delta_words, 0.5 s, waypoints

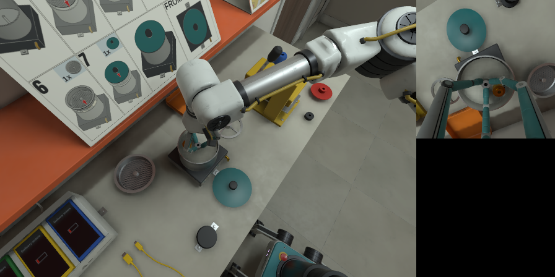R -3 600 277, 0 100 -1, -100 0 10, 15, tips 0 -13 199, 12 8 199, -12 8 199. Camera 725, 4 89 45, 100 -5 0

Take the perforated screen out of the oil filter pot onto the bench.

R up 42 close 15t500520493i478484489m523485489
